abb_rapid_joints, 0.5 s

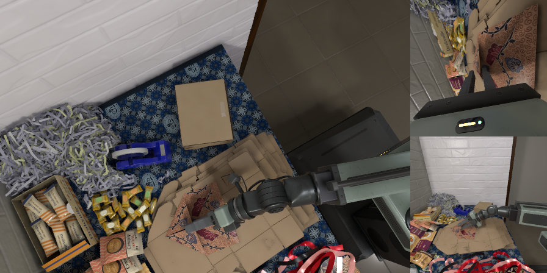R joints -71 21 19 -34 68, 252 728 38, 10 84 -53, -7 -52 -85, 22. Torso joints 393. Camera 316 651 988, 15 -9 -99, -50 -87 0
MoveAbsJ [-70.9,21.3,19.3,-33.9,67.6], vmax, fine, tool0;
g_MoveTo 22.0;
Set_torso [392.8];

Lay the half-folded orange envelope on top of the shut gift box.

MoveAbsJ [-71.0,25.1,19.1,-34.2,68.1], vmax, fine, tool0;
g_MoveTo 14.4;
